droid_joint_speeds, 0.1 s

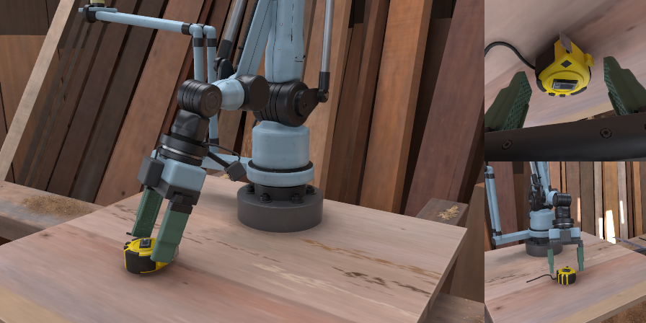R joints 10 -4 153 -8 69 21, 263 -72 98, 33 -18 -93, 49 87 0, 81. Camera 697 345 368, -83 -50 -25, -52 85 -1

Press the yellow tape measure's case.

[0.00, 0.22, 0.21, -0.01, -0.02, -0.02, 0.40]
